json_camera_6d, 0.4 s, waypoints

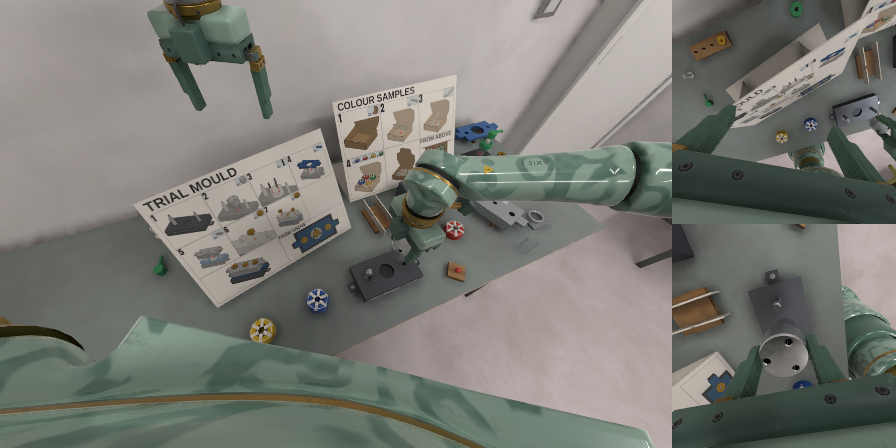R 150 51 523, 0 56 83, 35 77 -53, 52. L -172 -196 387, 0 56 83, 98 16 -10, 110. Base. Camera 611, 0 -56 -83
{"right": {"position": [0.150, 0.051, 0.523], "rotation": [0.935, -0.295, 0.195, 0.354, 0.774, -0.525], "gripper": 0.052}, "left": {"position": [-0.172, -0.196, 0.387], "rotation": [0.192, -0.815, 0.546, 0.981, 0.161, -0.105], "gripper": 0.110}, "base": [0.000, 0.000, 0.000]}

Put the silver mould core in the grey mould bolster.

{"right": {"position": [0.136, 0.083, 0.555], "rotation": [0.932, -0.300, 0.203, 0.362, 0.771, -0.524], "gripper": 0.041}, "left": {"position": [-0.172, -0.196, 0.387], "rotation": [0.192, -0.815, 0.546, 0.981, 0.161, -0.105], "gripper": 0.110}, "base": [0.000, 0.000, 0.000]}
